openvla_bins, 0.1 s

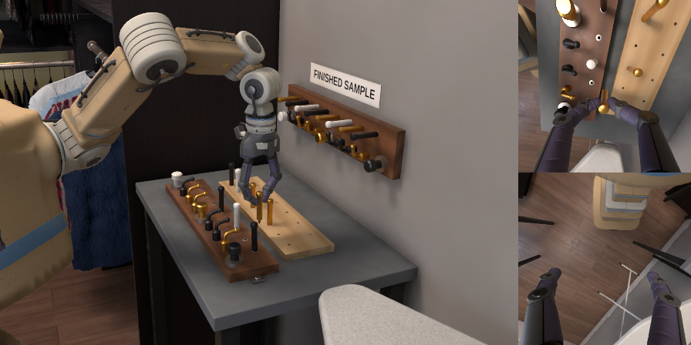R -365 105 592, -2 93 36, 59 -29 75, 126, tips 0 -74 146, 0 74 147. L 1 52 1107, -1 93 36, 79 -21 57, 6, tips 0 11 145, 0 -12 146. Base. Camera 1423, 1 -93 -36

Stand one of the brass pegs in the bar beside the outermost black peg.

128 128 128 128 128 128 255 128 128 128 128 128 128 121 130 125 128 131 129 0 128 128 128 128 128 128 128 128 128
